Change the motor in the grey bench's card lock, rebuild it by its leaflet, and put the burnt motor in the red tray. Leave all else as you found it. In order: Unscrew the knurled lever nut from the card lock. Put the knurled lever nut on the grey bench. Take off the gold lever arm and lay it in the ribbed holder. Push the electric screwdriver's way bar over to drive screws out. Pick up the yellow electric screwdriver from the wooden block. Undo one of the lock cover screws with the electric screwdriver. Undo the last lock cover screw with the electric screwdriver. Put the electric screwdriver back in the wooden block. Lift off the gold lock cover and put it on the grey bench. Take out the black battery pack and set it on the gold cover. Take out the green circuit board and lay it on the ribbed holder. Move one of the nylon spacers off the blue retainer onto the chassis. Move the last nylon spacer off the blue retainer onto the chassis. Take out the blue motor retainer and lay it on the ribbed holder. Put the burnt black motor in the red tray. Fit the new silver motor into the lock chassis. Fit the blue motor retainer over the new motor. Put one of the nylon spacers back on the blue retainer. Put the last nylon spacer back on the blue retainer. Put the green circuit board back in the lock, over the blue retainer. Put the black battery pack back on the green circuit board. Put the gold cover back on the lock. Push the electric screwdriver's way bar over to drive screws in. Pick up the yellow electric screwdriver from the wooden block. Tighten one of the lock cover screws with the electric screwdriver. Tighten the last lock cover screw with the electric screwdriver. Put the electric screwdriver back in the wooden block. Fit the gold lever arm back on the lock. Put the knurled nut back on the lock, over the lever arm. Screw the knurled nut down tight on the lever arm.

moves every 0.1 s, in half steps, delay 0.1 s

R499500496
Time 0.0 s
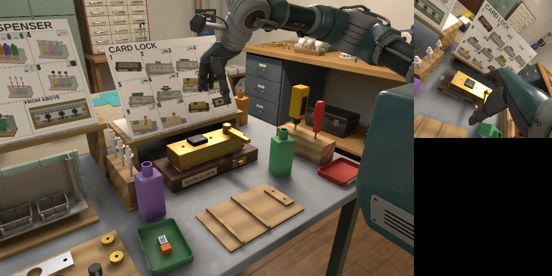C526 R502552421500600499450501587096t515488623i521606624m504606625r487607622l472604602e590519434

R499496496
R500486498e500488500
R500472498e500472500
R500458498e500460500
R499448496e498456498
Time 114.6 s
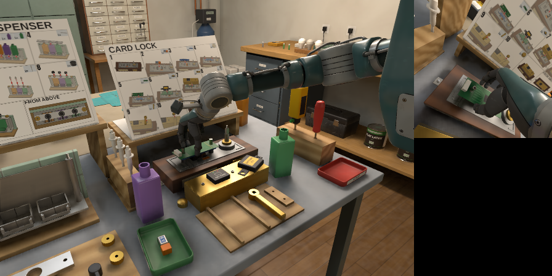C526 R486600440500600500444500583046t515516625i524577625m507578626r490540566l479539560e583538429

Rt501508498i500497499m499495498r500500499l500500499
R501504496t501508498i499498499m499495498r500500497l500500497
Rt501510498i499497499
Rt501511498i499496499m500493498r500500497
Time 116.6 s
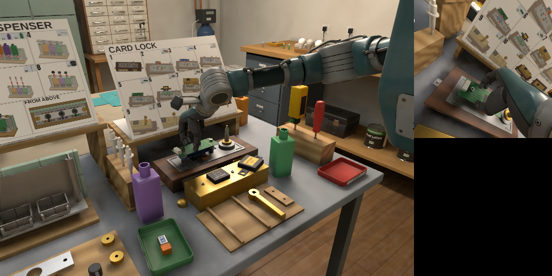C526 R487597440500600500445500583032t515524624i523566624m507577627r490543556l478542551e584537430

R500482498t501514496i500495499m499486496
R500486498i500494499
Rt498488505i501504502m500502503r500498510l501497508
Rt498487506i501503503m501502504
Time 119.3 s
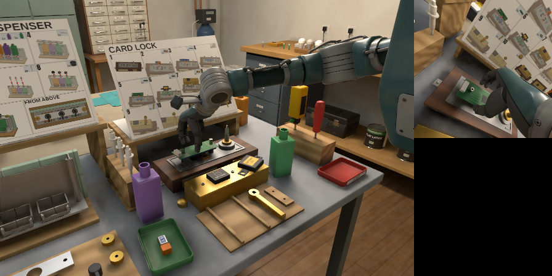C526 R487598440500600499445501583051t515514624i524580626m507580625r490540566l479539559e584538430

hold
hold
hold
Rt500506500i500494500m500494500
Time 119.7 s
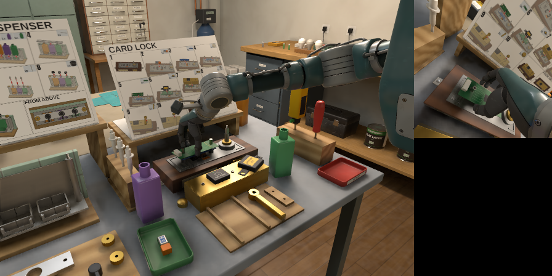C526 R486600440500600500444500583051t515514624i524580626m507580625r490540566l479539559e584539429

Rt500512500i500488500m500489500
Rt500509500i500488500m500488500
Rt501507499i500497499m500498499
R501506496t501508498i499497498m500495498r500500498l500501498
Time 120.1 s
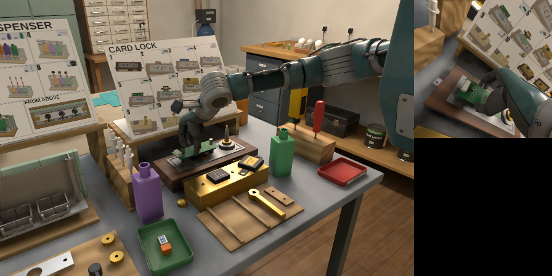C526 R486600440500600500445500583037t515521625i524572626m507574626r490540566l479539559e584539429

Rt501509498r500500497l500500498
R501502496t501510498i499495499m499494498l500500497
Rt501511498i500494499m499493498r500500497l500500498
Rt501512498r500500497l501501498
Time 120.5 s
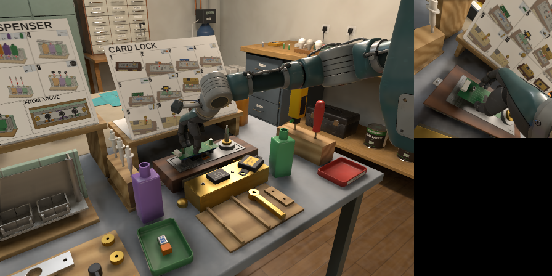C526 R486600440500600500444500583038t514521624i523573625m506575625r490540563l479539557e584539429

R502504498t502513497i500493499m500492498l501501498
R502502498t502515497i499492499m500491498r500501498
hold
Rt502517496i499491498m499490497r500501498l500501498
hold
Rt502519496i499490498m500489497r500501498
Rt502521495m500488497r500501498l500501499
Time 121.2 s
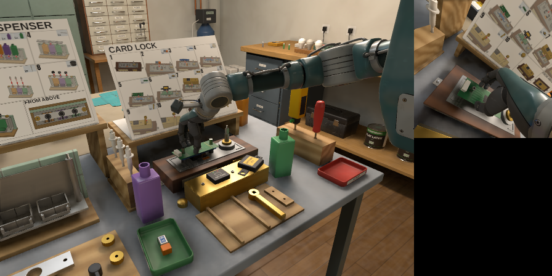C526 R486600440500600500445500583037t515521624i524572625m506575626r490542558l479541553e584539429

hold
hold
R500492498i499489498r499501499l500500499
R501486496
R501480496
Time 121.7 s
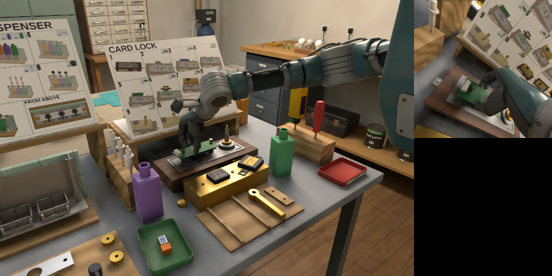C526 R486599440500600500445500583037t514521624i524572626m507575626r490543557l478542552e584539429

R501478496
R499476496
R499478496
R499486496
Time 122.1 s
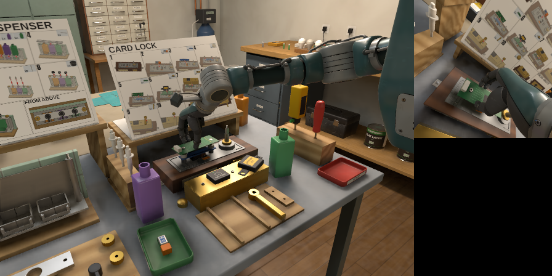C526 R487595440500600500445500583037t514522624i524573626m507575626r490543557l478542551e584537430

R502494498500498500500
hold
hold
R504486485
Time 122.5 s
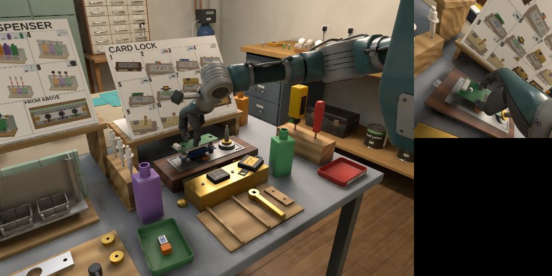C526 R487594440500600500444500583030t515524624i523562623m507578627r489543557l478542551e584537430

R512476466
R524480438
R533494417500502500500e512508502
R538506406e510514499
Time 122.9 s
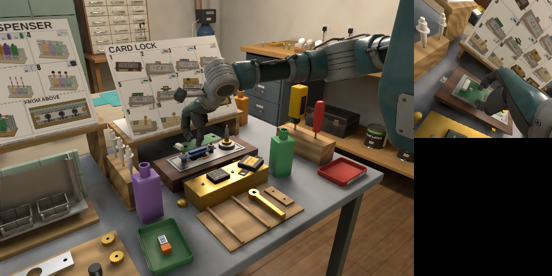C526 R490591431500600500444500583030t515525624i523562623m507578627r489543557l478542551e586537431

R540512404498502500500e505518495
R540516402e503524492
R540518402498500500500e500528488
R538522404e496532482
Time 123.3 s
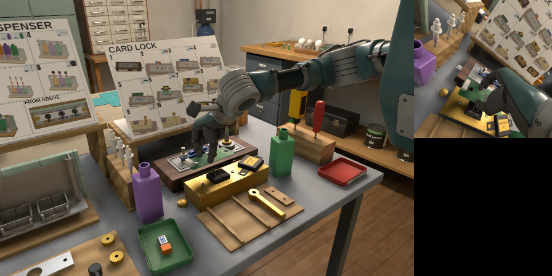C526 R498593412499600499445500584030t515525624i523562623m507578627r489543557l478542551e587540430

R538526406498502502500e493534479
R536536408e493540475
R533548415e492544471
R528560434e494542471
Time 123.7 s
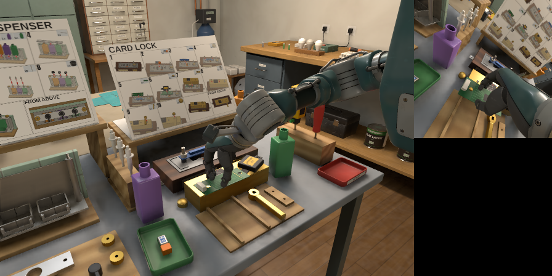C526 R506600393497600498446500584030t515525624i523562623m507578627r489543557l478542551e586547426

R518566453e501538474
R509558475e504528481
R505540489498500500500e505518489
R502520498
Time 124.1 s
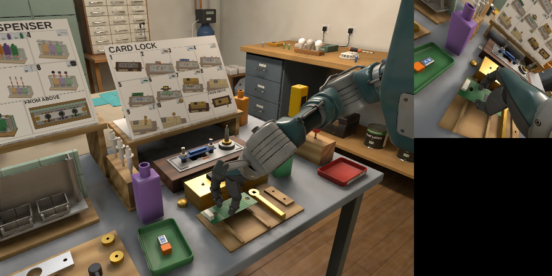C526 R509612385497600499446500584030t515525624i523562623m507578627r489543557l478542551e586555421

hold
R500500498
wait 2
R500502498
R500504498
R500504498
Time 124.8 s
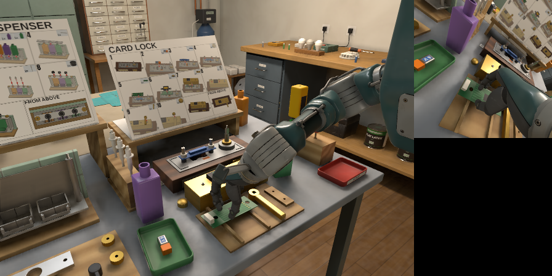C526 R509614385497600498446500584030t515525624i523562623m507578627r489543557l478542551e586557420

R500504498
R500504498
R500504498
R500500498
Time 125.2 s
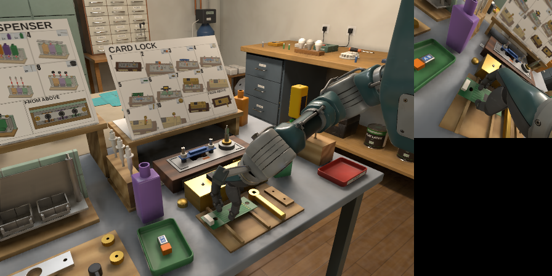C526 R509614385497600498446500584030t515525624i523562623m507578627r489543557l478542551e586557420

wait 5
Rt502516495i500501500
R500498498t501508498i500507501m499491497r500499502l501499502
Rt500495500i501514502m499498498r500499503l501499503
Rt500489501i501516502m500502499r500498505l500498505
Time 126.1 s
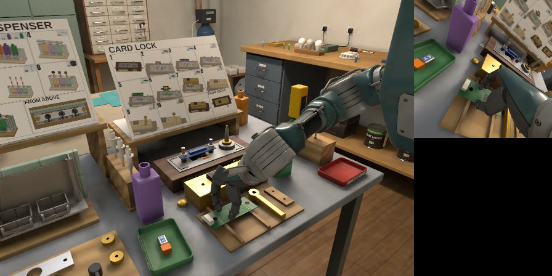C526 R509614385497600498446500584032t515524624i523565624m506578627r490542558l478541552e586557420

Rt500489501m500503499l500499503
hold
Rt500497500i500502500m500501500r500500502l500500502
hold
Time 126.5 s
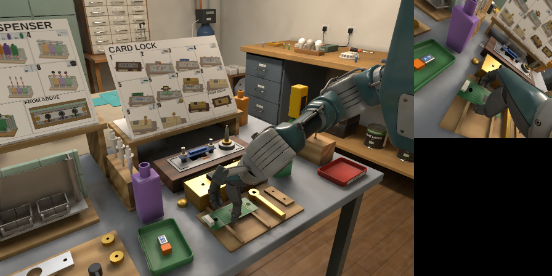C526 R509614385497600498446500584051t515513625i524579626m506580625r490541562l478540556e586557420

Rr500500502
Rr500500502l501500502
Rr500500502
hold
R502494498r500499501
R502480498
R500474498
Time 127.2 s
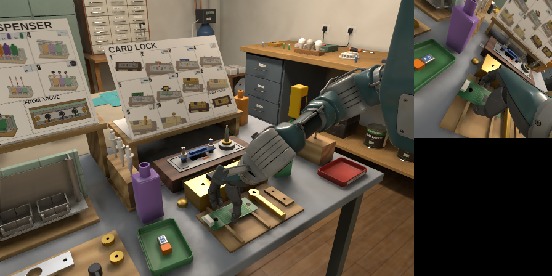C526 R509614385497600498446500584051t515513625i524580626m506580625r490541565l479540559e586557420

R500482498
hold
hold
hold
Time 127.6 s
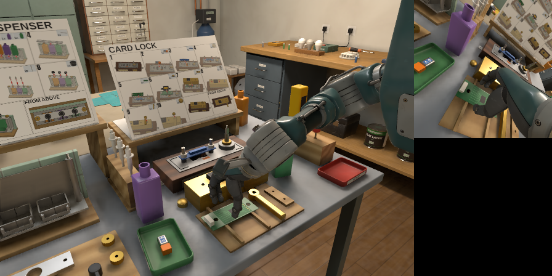C526 R509610385497600498446500584051t515513625i524580626m506580625r490540566l479540559e586556421

Re485474510
Re468444520
R500500498e456426522
Re456422518
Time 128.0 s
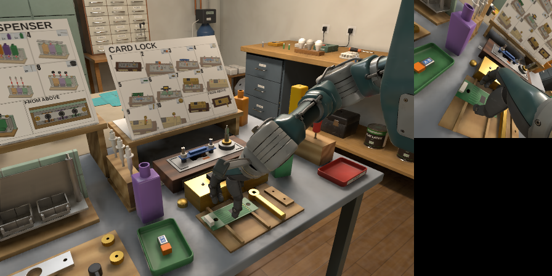C526 R509610385497600498446500584051t515513625i524580626m506580625r490540566l479540559e583551423

R502500498500500498500e453418510
R502500498e452418502
Re451416496
R502500500e452416490
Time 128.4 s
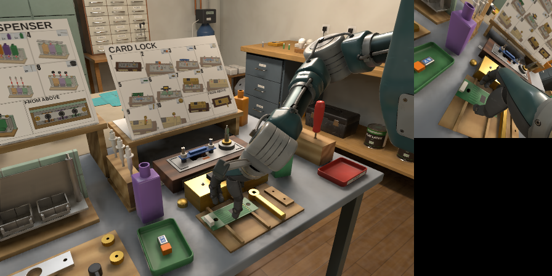C526 R509611385497600498446500584051t515513625i524580626m506580625r490540566l479540559e574534425

R502500500e462436487
Re481466492
R502500498500500498500
hold
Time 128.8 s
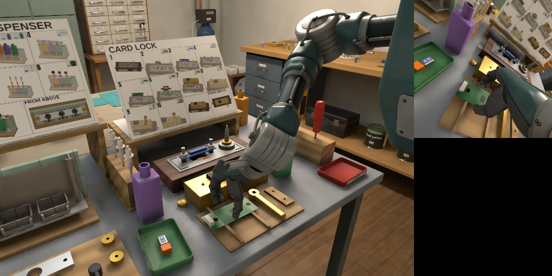C526 R509611385497600498446500584051t515513625i524580626m506580625r490540566l479540559e566521423

hold
R500496498t500501500i500499500m500499500
R499478504t500506500i500494500m500494500e513500510
R498456514t500512500i500489500m500489500e529500522
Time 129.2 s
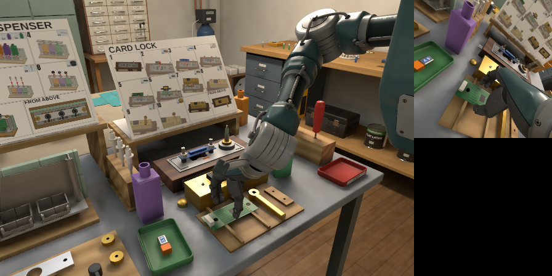C526 R509610385498600498446500584050t515514625i524579626m506579625r490540566l479540559e566521423

R495446539t501512498i499494499m500494498e551508536
R492448566t500501500i500498500m500499500
R490458590t500501500i500497500m500497500
R487466599502498500500t500510498i500493499m500494499
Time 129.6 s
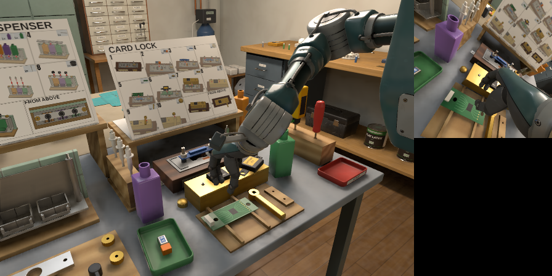C526 R508600395498600498446501584034t515523624i523572625m506572625r490540566l479540559e575521430

R487472601t503531490i498484496m499485495r500500497l500500498e546462528
R487474601t500501500i500499500m500499500r500500501l500499500
R487474601502500500500i501504501r500500501
R487474601l500500501
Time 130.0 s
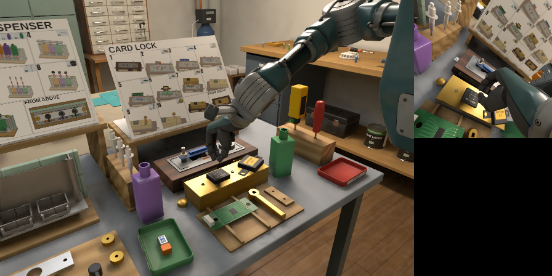C526 R505594417498600499445500584010t516538621i523563624m506564623r490540565l478539558e585513436

R487474601502500498500e528474512
R487480601l501500501e521478509
R487498599e513496508
R487522588
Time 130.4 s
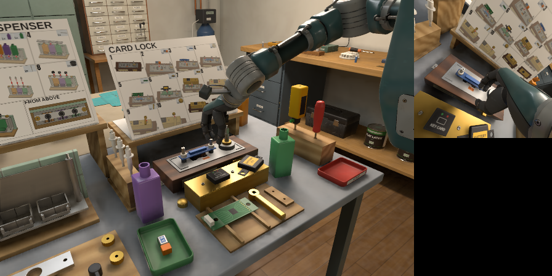C526 R503590438500600499445501583027t515526624i524568625m506568625r490540566l479539560e591509439

R494546561
R496558529502498500500
R499552506
R498536498e487522494
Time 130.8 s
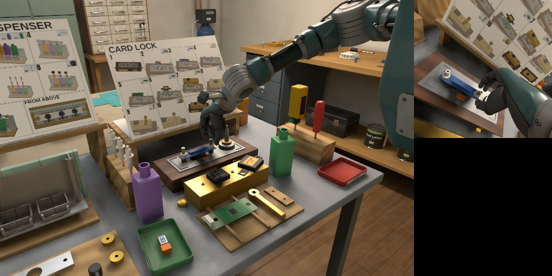C526 R502599450500600499444501583027t515526624i524568625m506568625r490540566l479539560e592514439

R499518496
hold
hold
hold
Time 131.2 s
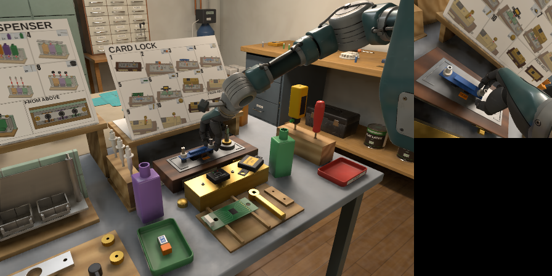C526 R502603450500600500444500583027t515526624i524568625m506568625r490540566l479539560e591517438

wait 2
R498498498t500502500i500498500m500498500
R496496501t500504500i500496500m500496500
R496496499t500504500
Rt500504500i500496500m500496500
Rt500503500i500496500m500496500
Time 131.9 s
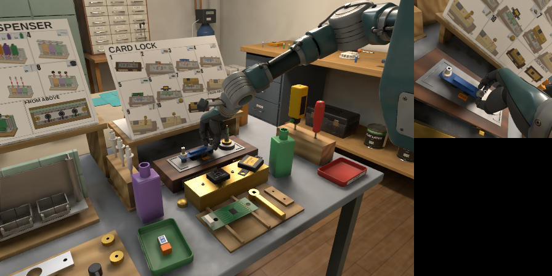C526 R501602450500600500444500583021t515529624i524565625m506565625r490540566l479539560e590517438

R500498498t500503500i500496500m500496500
Rt500503500i500496500m500501500
Rt500503500i500496500
Rt500504500i500495500
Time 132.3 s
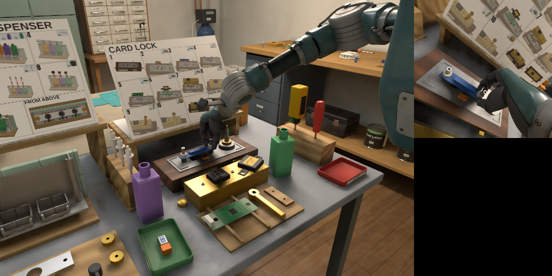C526 R501602450500600500444500583015t515532624i524560625m506563626r490540566l479539560e590516438

Rt500501500i499499500m500499500
R500494498t500505499i499498499m500496499r500500499l500500499
R500486498t501509497i498496498m500494498r500500497l500500497
R500474498l501500497
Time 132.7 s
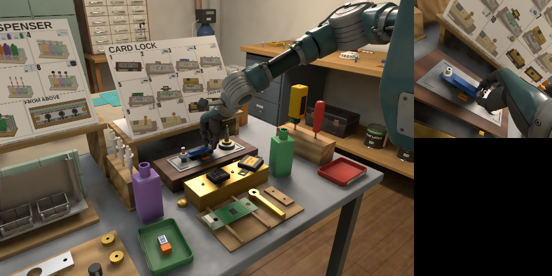C526 R501602450500600500444500583013t515533624i524560626m506563625r490540566l479539560e590516438

R500466498t501507498m500496499r500500497
R500464498i500495498r500500497l501501497
R500468498
R500480498r500500497
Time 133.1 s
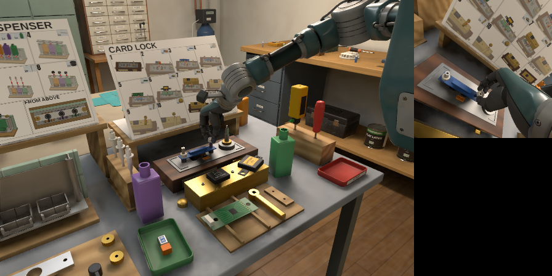C526 R501596450500600500444500583011t515534624i523559625m506562625r490540563l479539556e592513439

Ri499496499r500501497l500500498
hold
R499500496t501508498r500501497l500500498
R501496496
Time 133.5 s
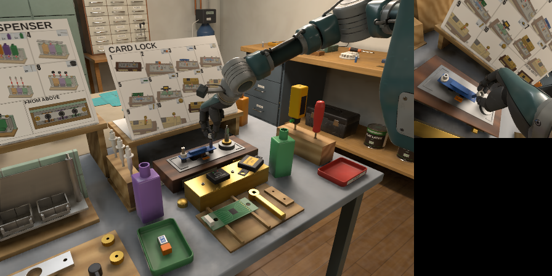C526 R501593450500600500444500583011t515534624i524559625m506561625r490540559l479540553e592512439

R504478497e502482502
R509458505t501507498r500501499l500501499e513470506
R526444517e534462510
R551446532e556462515
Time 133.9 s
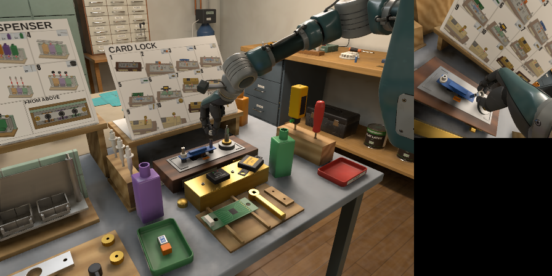C526 R502589450500600500444500583011t515534624i524559625m506561625r490541557l479540552e593508439

R570472545r499501499l500501500
R579498552
R577530550
R568552544e553524507
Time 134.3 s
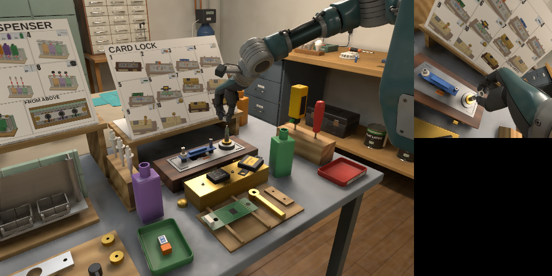C526 R515583459500600500444500583011t515534624i524559625m506561625r490542556l478541552e608504442

R550574530e531536504
R533586520500500500500
R517582508
R508566503
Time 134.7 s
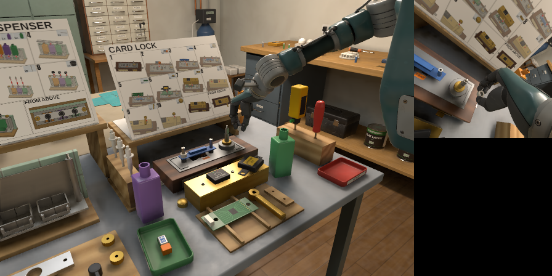C526 R526597467500600500444500583011t515534624i524559625m506561625r489542556l478542552e615511443

R502544500e492524497
R500526498
hold
hold
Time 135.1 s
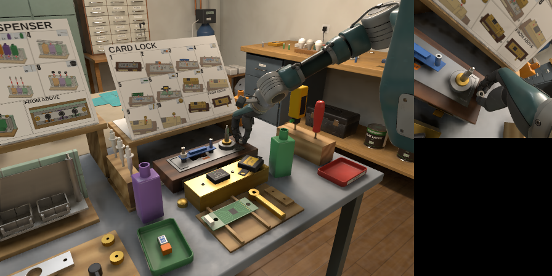C526 R527607468500600500444500583011t515534624i524559625m506561625r489542556l478542552e614517443

R499502496t501509498
Rt501510497i499495499m500496499r500501499l500500499
Rt501508498i499496499m500497499
Rt500502499i500499499m500499499r500500499l501500500
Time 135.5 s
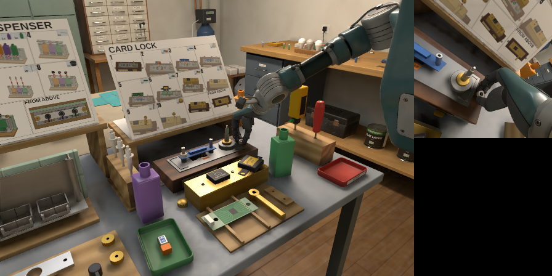C526 R527607468500600500444500583011t515534624i524559625m506561625r489543556l478542551e614517443

Rt500499500i500501500m500501500r500499501l500500501
Rt500498500i500502500
Rt500498500i500502500m500502500
Rt500497500i500503500m500503500
Rt500493500i500508500m500506500r500500501l501500501
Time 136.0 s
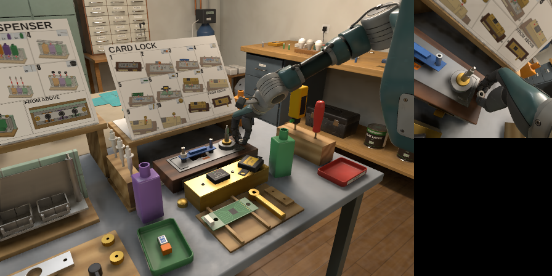C526 R527607468500600500444500583014t515533624i524560625m506563625r490542557l477542552e614517443

Rt500491500i500510500m500508500r500498503l500500503
Rt500491500i500510500m500508500r500499506l501498504
Rt500493501i500507501m500506501l500499503
Rr500499503l501498504
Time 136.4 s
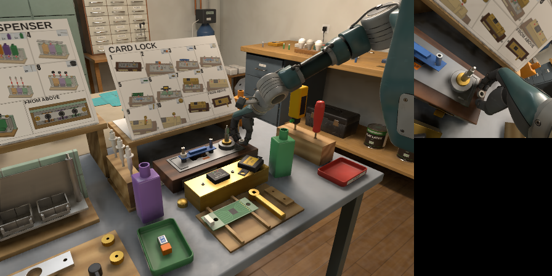C526 R527607468500600500444500583029t515525624i524568625m506570625r490540560l478541554e614517443

Rt500501500r500500504l501499504
R500500498t501515497i499495499m500495499r500500502l501499502
R500488498t502527492i499489497m499489496r500501498l501501498
R500476498t504533487i498484495m499484494r500500497l501500497
